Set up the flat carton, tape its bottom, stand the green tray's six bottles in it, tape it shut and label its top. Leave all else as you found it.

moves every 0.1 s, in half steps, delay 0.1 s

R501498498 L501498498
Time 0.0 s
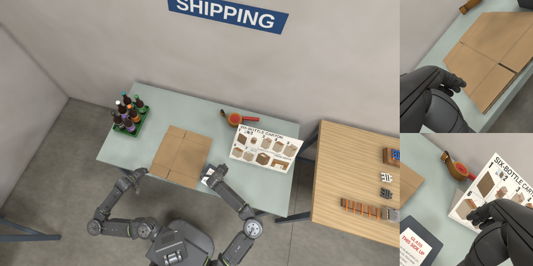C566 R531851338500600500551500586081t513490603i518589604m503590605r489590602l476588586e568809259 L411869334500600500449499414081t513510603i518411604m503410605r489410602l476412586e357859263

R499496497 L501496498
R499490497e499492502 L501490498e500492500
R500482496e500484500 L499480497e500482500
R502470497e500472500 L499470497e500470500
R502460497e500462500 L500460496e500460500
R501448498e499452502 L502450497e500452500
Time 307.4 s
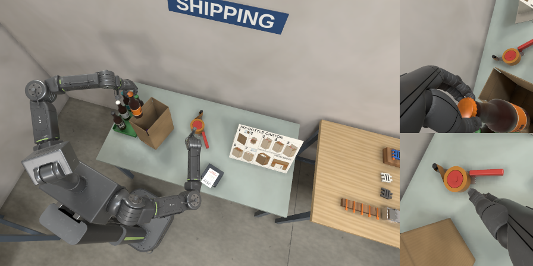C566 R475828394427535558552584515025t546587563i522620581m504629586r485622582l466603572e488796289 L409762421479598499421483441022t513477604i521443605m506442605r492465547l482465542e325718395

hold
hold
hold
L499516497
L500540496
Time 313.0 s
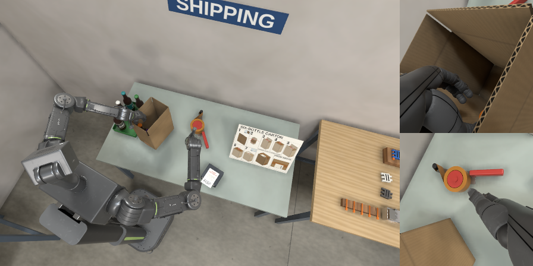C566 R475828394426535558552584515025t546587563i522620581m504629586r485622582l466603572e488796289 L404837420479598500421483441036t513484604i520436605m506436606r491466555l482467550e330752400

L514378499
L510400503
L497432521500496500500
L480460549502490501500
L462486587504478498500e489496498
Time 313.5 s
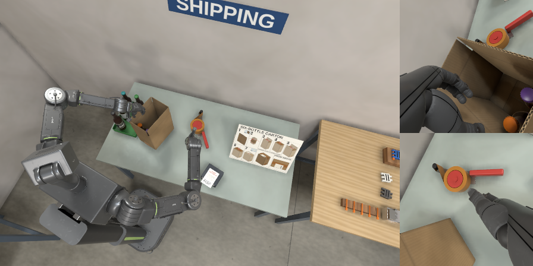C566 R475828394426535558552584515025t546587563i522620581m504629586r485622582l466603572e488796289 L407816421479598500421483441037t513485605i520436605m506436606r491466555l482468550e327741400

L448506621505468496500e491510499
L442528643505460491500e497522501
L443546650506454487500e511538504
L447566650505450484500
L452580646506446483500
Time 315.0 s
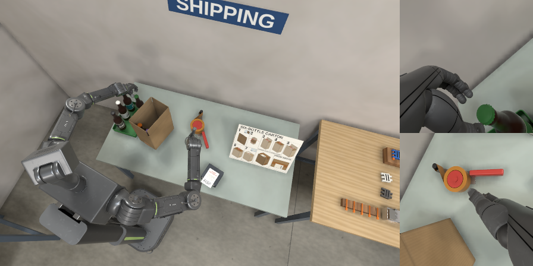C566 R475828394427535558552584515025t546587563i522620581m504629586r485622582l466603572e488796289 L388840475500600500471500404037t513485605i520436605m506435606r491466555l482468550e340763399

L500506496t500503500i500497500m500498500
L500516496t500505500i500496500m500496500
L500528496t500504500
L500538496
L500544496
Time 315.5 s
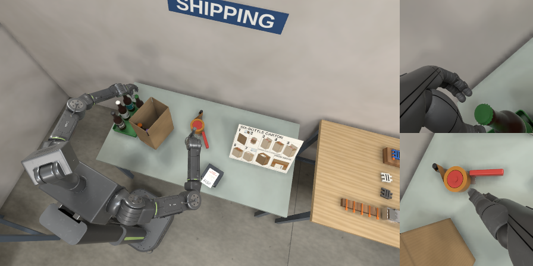C566 R475828394427535558552584515025t546587563i522620581m504629586r485622582l466603572e488796289 L389842475500600500471500404044t513489605i520432605m506432606r491466555l482468550e341764399

L500544496
L500538496
L499528495
L499516495
hold
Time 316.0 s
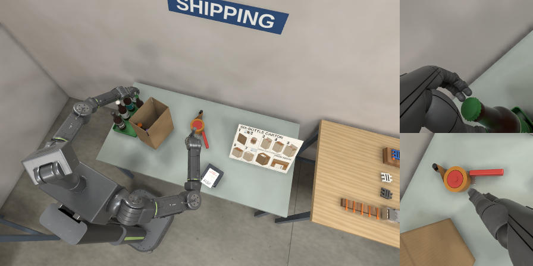C566 R475828394427535558552584515025t546587563i522620581m504629586r485622582l466603572e488796289 L389850475500600500471500404045t513489605i520432605m506432606r491466555l482468550e346771397

hold
hold
hold
Lt500493500i500506501m500506500
Lt500488500i500511501m500512500
Lt500487500i500512500m500513500
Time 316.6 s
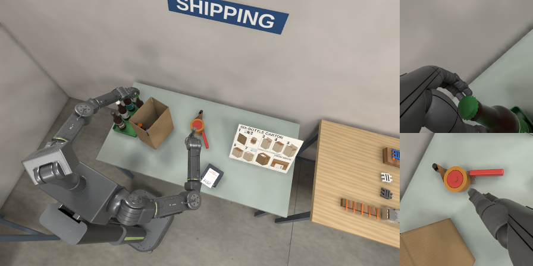C566 R475828394427535558552584515025t546587563i522620581m504629586r485622582l466603572e488796289 L389852475500600500471500404039t513486605i520435606m506435606r491466555l482468550e347772396

Lt500497499i500502499m500502499
Lt501491497i499504498m500504498r500500499l500499499
Lt502481494i499509497m499508496r500500497l501500498
Lt502476492i498513497m499512496l501500498
L499496495l501500498
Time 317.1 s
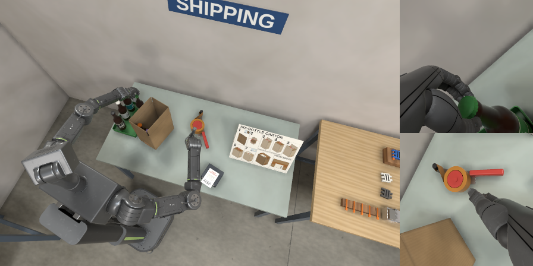C566 R475828394427535558552584515025t546587563i522620581m504629586r485622582l466603572e488796289 L389852475500600500471500404023t513477604i520442605m505442605r491466554l482467548e347772396

Lt502477492i498514497m500512496r500500498l501500498
Li498514496r500500498
Lr500500498l500500498
Lt502476491r500500498l500500498
hold
Lt501476491r500499498l500499498
hold
L499492495
L499482495r500499499l500499499
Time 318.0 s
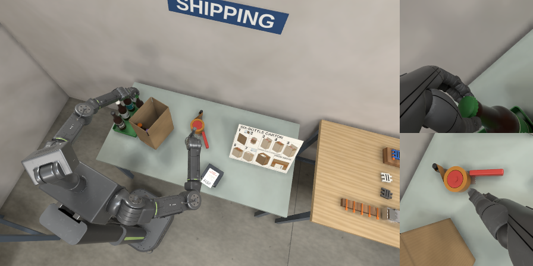C566 R475828394427535558552584515025t546587563i522620581m504629586r485622582l466603572e488796289 L389852475500600500471500404022t513477604i520442605m505443605r492466549l482466543e347772396

L499464495e484468511
L498438496
L499408495
L497378493r500499499
L498358492
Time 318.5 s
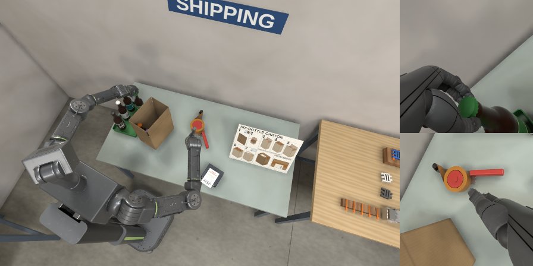C566 R475828394426535558552584515025t546587563i522620581m504629586r485622582l466603572e488796288 L389844475499600501471500404022t512477604i520442605m505443605r492465548l482465543e343766398

L500348493e451412512
L500346493e458416507
L501344494e466418503
L503346490498502499500e471424499
L507346485498506499500
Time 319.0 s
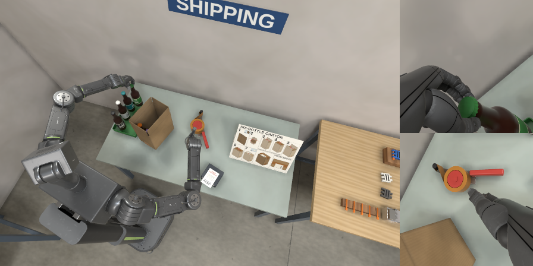C566 R475828394426535558552584515025t546587563i522620581m504629586r485622582l466603572e488795288 L389817475500600501472501404022t512477604i520442605m505443605r492464547l482465543e332749401

L511348478498510499500
L517348468500514500500
L525350459500518500500
L531356449500524500500e486440489
L539362439500530500500
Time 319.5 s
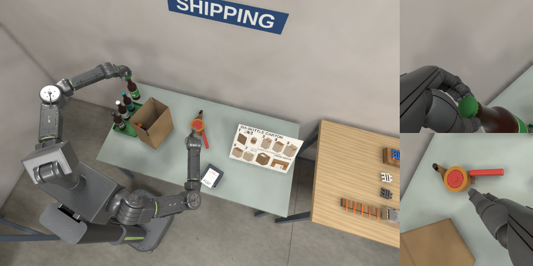C566 R475828394426535558552584515025t546587563i522620581m504629586r485622582l466603572e488795288 L392789471500600501465501406022t512477604i520443605m505443605r492464547l482465543e326737399

L545370429500536500500
L553380420499540502500
L558394411499544502500
L562412404500548500500
L565432399498552499500e509476496
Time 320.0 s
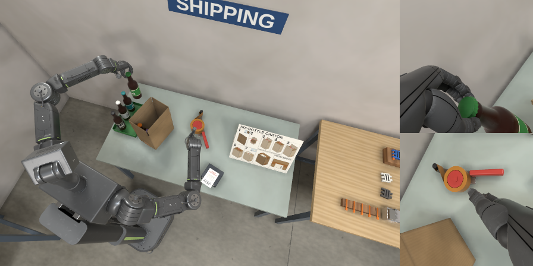C566 R475828394426535558552584515025t546587563i522620581m504629586r485622582l466603572e488796289 L401768458500600501444500417022t512477604i520443605m505443605r492464547l482465543e324728397

L566454398498552499500e511484497
L567472396498552499500e516488500
L570486391498550499500e521496503
L574496386498548499500e527496505
L571500389500538500500t504476491
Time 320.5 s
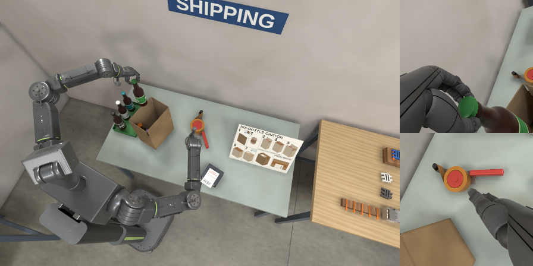C566 R475828394426535558552584515025t546587563i522620581m504629586r485622582l466603572e488795289 L413761439500600500420500440022t512477604i520443605m505443605r492464547l482465543e325724397

L562502402500526500500
L544502426
L525500454
L510498476498502499500
hold
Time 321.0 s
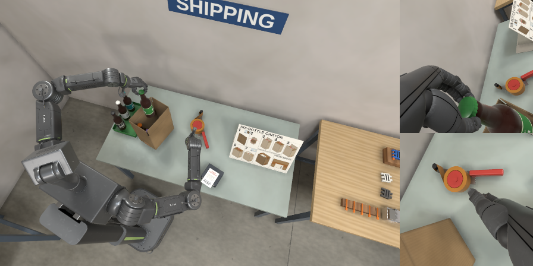C566 R476828394426535558552584515025t546587563i522620581m504629586r485622582l466603572e488795289 L424762425500600501412500452022t513477604i520442605m505443605r492464547l482465543e329723397

hold
hold
hold
L502514497
L504536498
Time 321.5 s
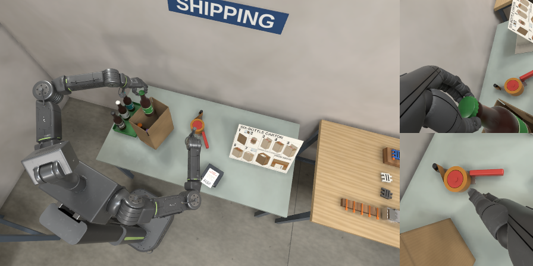C566 R475828394426535558552584515025t546587563i522620581m504629586r485622582l466603572e488795289 L424763424500600500412500452022t513477604i520442605m505443605r492464547l482465543e329723397

L508572498
L510598499e514538511
L512614496e516546512
L511620493e519546511
L512618488e522548511
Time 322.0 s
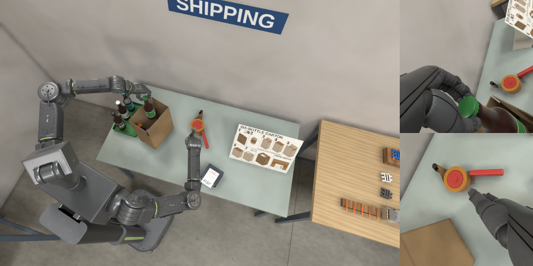C566 R475828394427535558552584515025t546587563i522620581m504629586r485622582l466603572e488795289 L426778425500600500412500452022t513477604i520442605m505443605r492464547l482465543e331729399

L511618486e524550510
L508616486e521550508
L506618490e524554507
L501618494e522560506
L499618495e525560506
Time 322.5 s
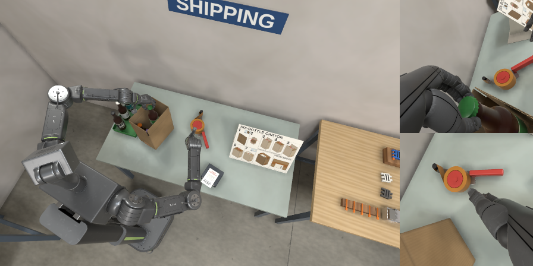C566 R475828394427535558552584515025t546587563i522620581m504629586r485622582l466603572e488796289 L428799423500600500412500452022t513477604i520442605m505443605r492464547l482465543e334738401

L498618496
L498618496
L498616496
L498618496
L498618496e533572492
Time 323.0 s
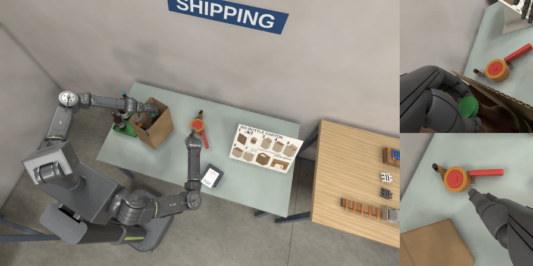C566 R475828394427535558552584515025t546587563i522620581m504629586r485622582l466603572e488796289 L428825423500600500412500452022t513477604i520442605m505443605r492464547l482465543e338750401

L498614496e532568489
L498596496t502476491e532560489
L498578496e523550488
L498558496e518538490
L496544495e517534491
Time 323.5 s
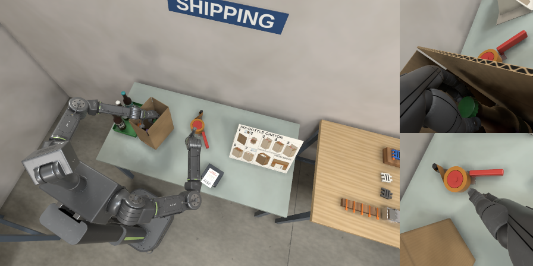C566 R476828394427535558552584515025t546587563i522620581m504629586r485622582l466603572e488796289 L428845423500600500412500452022t512477604i520442605m505443605r492464547l482465543e343762399

L496530495e513522494
L496520495
L495508497
hold
hold
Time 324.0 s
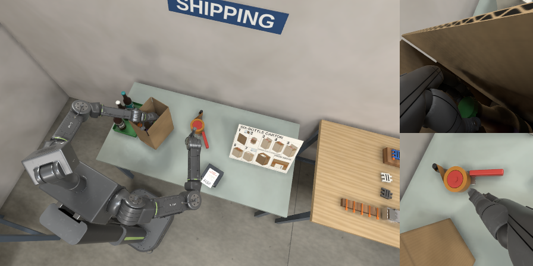C566 R475828394427535558552584515025t546587563i522620581m504629586r485622582l466603572e488795288 L428851423500600500412500452022t512477604i520442605m505443605r492464547l482465543e345767398

hold
hold
hold
hold
L498496499
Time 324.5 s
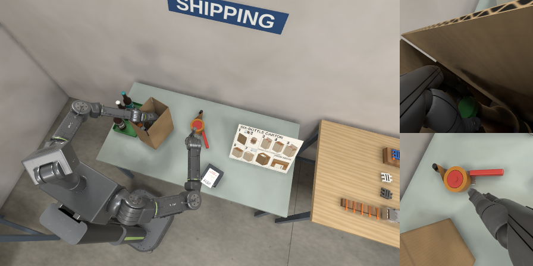C566 R475828394426535558552584515025t546587563i522620581m504629586r485622582l466603572e488795289 L427851423500600500412500452022t512477604i520442605m505443605r492464547l482465543e345767398

hold
hold
hold
L498498496t502482494i499511497m500508497
Lt500494498i500504499m500503499
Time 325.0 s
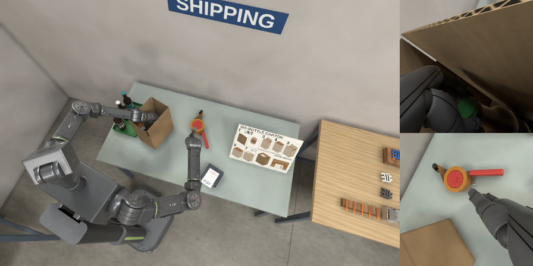C566 R475828394426535558552584515025t546587563i522620581m504629586r485622582l466603572e488795289 L427852423500600500412500452022t512477604i520442605m505443605r492464547l482465543e345767398

Lt500501500i500499500m500499500
Lt500501500i499498500m500499500
Lt500501500i499498500m500498500
L499498497t500502500i500498500m500498500
Lt500506500i500495500m500495500r500501501l500500501
Lt501506500i500496500m500494500r500500503l501502502
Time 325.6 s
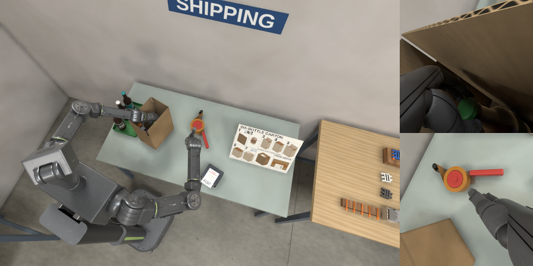C566 R475828394426535558552584515025t546587563i522620581m504629586r485622582l466603572e488795289 L427852423500600500412500452027t512480604i520440605m505440605r492464547l482465543e345767398

Lm500497500r500501503l500501504
Lr500501506l500501503
hold
Lm501500500r500501504l500500503
hold
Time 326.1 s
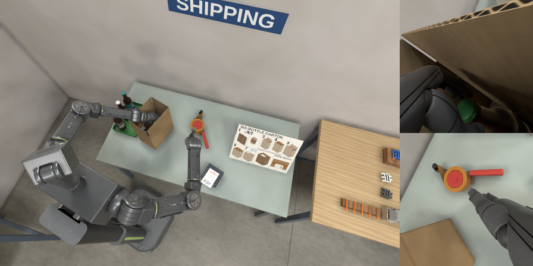C566 R475828394426535558552584515025t546587563i522620581m504629586r485622582l466603572e488795289 L427852423500600500412500452037t513486604i520436605m505436605r492466553l482467546e345767398

hold
L497496498l500500501
L497488498l501500501
L497474498
L497452498
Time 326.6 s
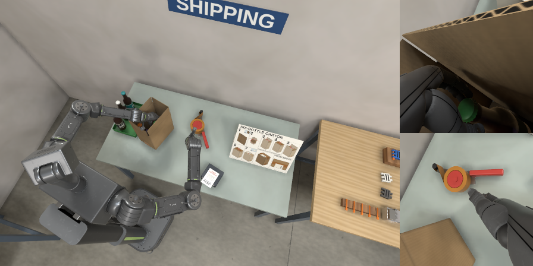C566 R475828394426535558552584515025t546587563i522620581m504629586r485622582l466603572e488795289 L427851423500600500412500452037t513486604i520436605m506436605r492466555l482467549e345767398

L497430498
L495402501
L492380502e475424515
L489364503e467414513
L487360502e469414509
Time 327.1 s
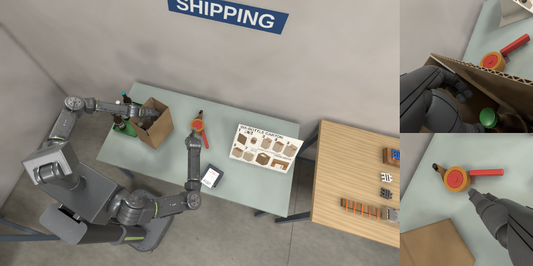C566 R475828394426535558552584515025t546587563i522620581m504629586r485622582l466603572e488795289 L427835423500600500412500452037t513486604i520436605m506436605r492466555l482467550e340759400

L489376503e474426505
L488396504500502500500
L475424515504504493500
L455444529510510487500
L418456547520518482500
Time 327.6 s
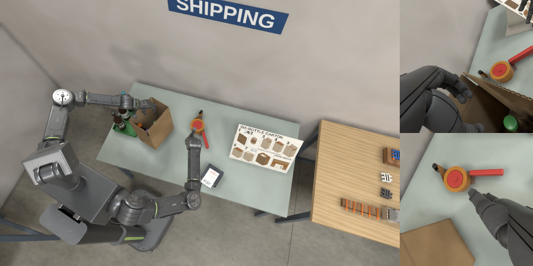C566 R476828394426535558552584515025t546587563i522620581m504629586r485622582l466603572e488796289 L424814425502600502412502453037t513486604i520436605m506436605r492466555l482467550e334746401

L388462561531526484500
L372470561536532491500e386484469
L372480554535534500500e399482467
L382494541532532510500e424480471
L393504531526532515500
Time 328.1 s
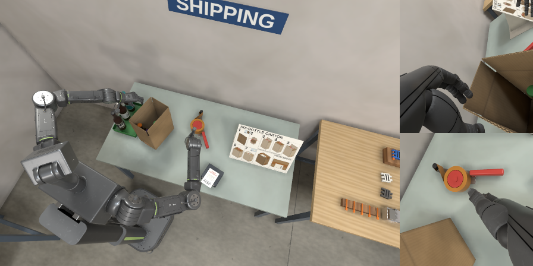C566 R475828394426535558552584515025t546587563i522620581m504629586r485622582l466603572e488795289 L406809435510598517406515469037t513486604i520436605m506436605r492466555l482467550e314743397

L399518524522530522500
L401526517518532525500
R499498497 L398536514511532528500
L394546509506534529500
L394558506499534529500
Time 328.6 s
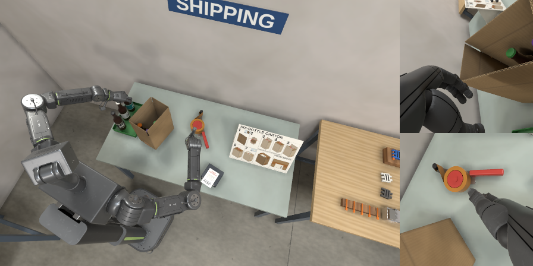C566 R475828394426535558552584515025t546587563i522620581m504629586r485622582l466603572e488795289 L386812441503595530401506491037t513486604i520436605m506436605r492466555l482467550e303743391

L393570503493536526500
L394580502488534521500
L400586500482534515500
L405590499476530504500
L414588500475528494500
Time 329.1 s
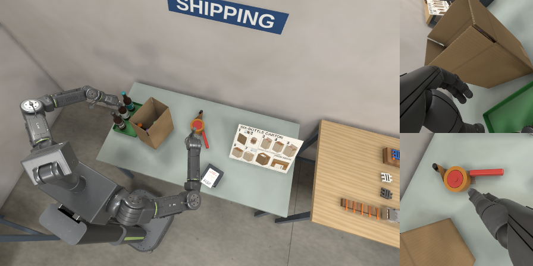C566 R475828394427535558552584515025t546587563i522620581m504629586r485622582l466603572e488795289 L364827442494597524402490515037t513486604i520436605m506436605r492466555l482467550e298749388

L429576497479522488500
L447560499483516485500
L469538498
hold
L495506497499502497500
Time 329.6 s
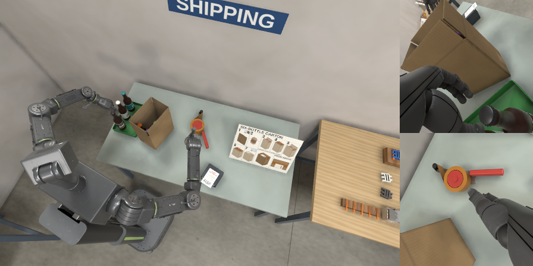C566 R475828394427535558552584515025t546587563i522620581m504629586r485622582l466603572e488795289 L353839442503599512404499528037t513486604i520436605m506436605r492466555l482467550e300759389

hold
hold
hold
L500506496t500503500i500497500m500497500e511498509
L500516496t500504500i500496500m500496500e514504508
L502528497
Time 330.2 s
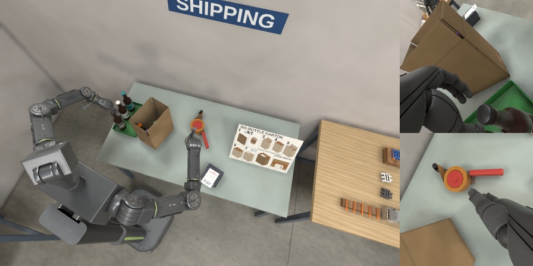C566 R475828394427535558552584515025t546587563i522620581m504629586r485622582l466603572e488795289 L352841442504599512404501529039t513486604i520435605m506435605r492466555l482467550e301759389

L502538497
L502544497
L502544497
L502538497e517534499
L502530497
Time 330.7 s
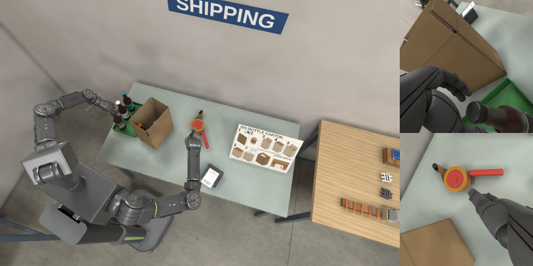C566 R475828394427535558552584515025t546587563i522620581m504629586r485622582l466603572e488795289 L352848442504599512404501529045t512489604i520432605m506432605r492466555l482467550e304763390

hold
L499508497
hold
hold
hold
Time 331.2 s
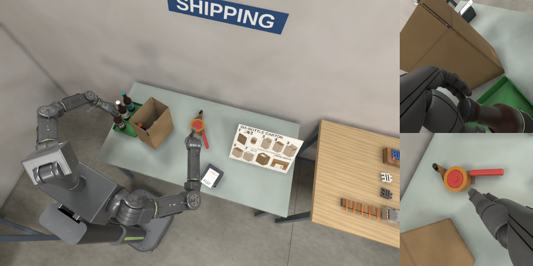C566 R475828394427535558552584515025t546587563i522620581m504629586r485622582l466603572e488796289 L352852442504599512404500529045t512489604i520432605m506432605r492466555l482467550e305766389

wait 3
L502498497
hold
hold
Lt500494500i500505500m500506500
Lt500488500i500511500m500511500
Lt500488500i500512500m500512500
Lt500498500i500501500m500501500
Lt501491498i500504499m499505498r500500499l500500499
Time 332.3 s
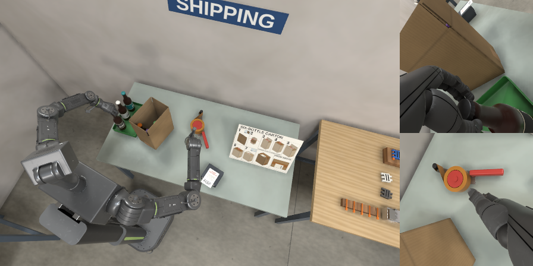C566 R475828394427535558552584515025t546587563i522620581m504629586r485622582l466603572e488796289 L353852442504599512404500529025t513480604i520442606m506442606r492466555l482467550e305766389

Lt502481494i499508497m499509496r500500497l500500498
Lt503474491i499513496m499514495
Lt501480494i499510498m500512496l500500498
Lt501485496i499507499m500510497r500500498l500500498
Lr500500498
Li499506498r500500498l500500498
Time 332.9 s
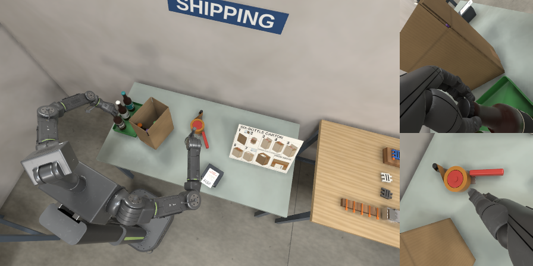C566 R475828394427535558552584515025t546587563i522620581m504629586r485622582l466603572e488796289 L353852441504599512404500529022t513477604i520444605m505442605r492466551l482467546e305766389

Lr500500498
hold
Lt500484495r500499498l500499498
hold
L501492498
L501482498
L501464498r499499499l500499499
L500440496500500500500t501482494i499507498m500511495
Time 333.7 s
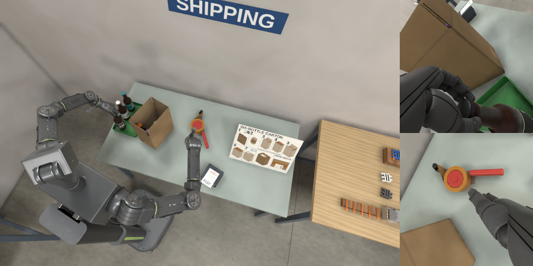C566 R475828394427535558552584515025t546587563i522620581m504629586r485622582l466603572e488796289 L353851442504599512404500529022t513477604i520445605m505442606r492465548l482466543e305766389

L500410496t501479493i498508498m500513495
L500378496t501477491i498509497m500514494r500499499
L500356496e458436489
L500344496e458432484
L503342495t501478492e464438483
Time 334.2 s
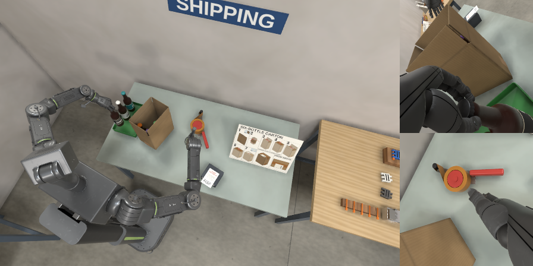C566 R475828394427535558552584515025t546587563i522620581m504629586r485622582l466603572e488796289 L353836442504599512404500529021t513476604i520445605m505442605r492464547l482465542e298758388

L508342495e472444485
L516344493500496500500
L527346490500492500500
L538348488498486499500
L550352486498482499500
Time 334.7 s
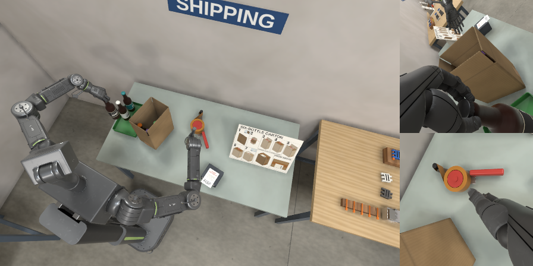C566 R475828394426535558552584515025t546587563i522620581m504629586r485622582l466603572e488796289 L355804441503599512404500526021t513477604i520445604m505442605r492464547l482465542e292747384

L563358484498476499500
L574364482500470500500
L588370478500464500500e522458513
L598380477500458500500e533452520
L604392474501454498500
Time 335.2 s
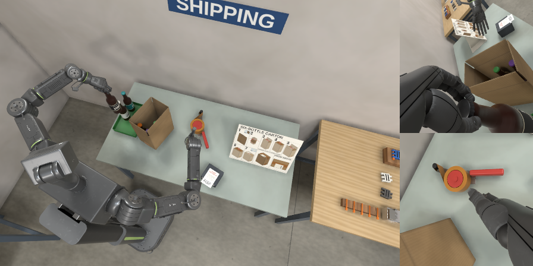C566 R475828394427535558552584515025t546587563i522620581m504629586r485622582l466603572e488796289 L368779439501599512400500509021t513477604i520445604m505442605r492464547l482465542e293741385

L607406473501450498500
L607422473501448498500
L604440474501448498500
L601458476499448497500
L595472478499448497500
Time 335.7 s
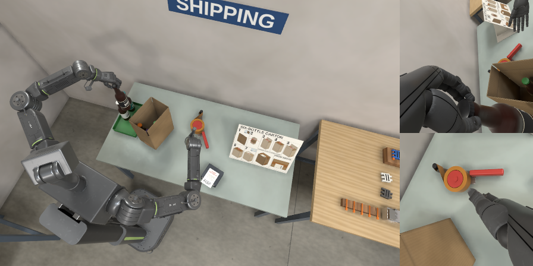C566 R475828394427535558552584515025t546587563i522620581m504629586r485622582l466603572e488796289 L385765436497599512402499479021t513477604i520445604m505442605r492464547l482465542e301732389

L591484477501448498500e570460523
L585490479501448498500e574460521
L582494480501448498500e580456518
L581496478501448498500
L577496481501452498500
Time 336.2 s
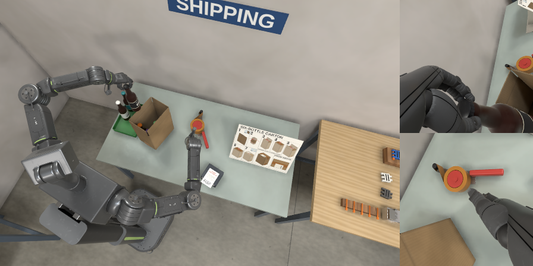C566 R475828394427535558552584515025t546587563i522620581m504629586r485622582l466603572e488796289 L403762433493599510415499448021t513477604i520445604m505442605r492464547l482465542e314725394

L569496483501460498500
L552496487501472498500
L530496490
L513496494502492501500
L501496494
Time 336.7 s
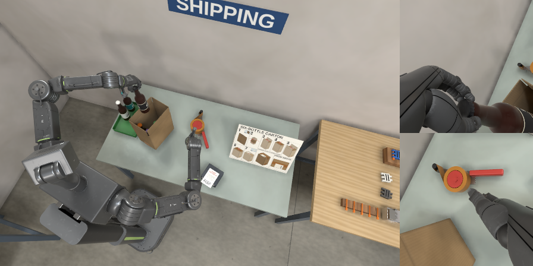C566 R476828394426535558552584515025t546587563i522620581m504629586r485622582l466603572e488796289 L415762430491599508431500428021t513477604i520445604m505442605r492464547l482465542e327720396

hold
hold
L499494497501500498500
hold
hold
